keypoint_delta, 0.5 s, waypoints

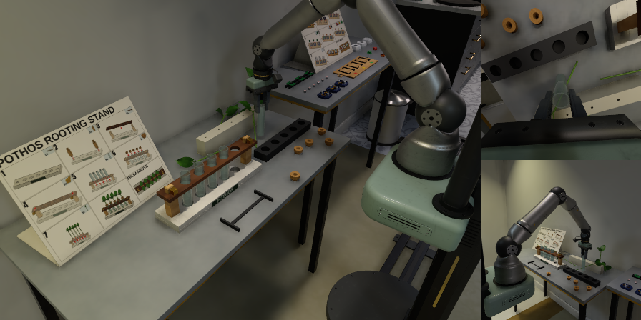R 78 611 1230, 0 100 0, -80 0 -60, 29. Camera 1523, 0 57 82, 100 0 0

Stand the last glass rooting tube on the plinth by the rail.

R455393388487500502518501499
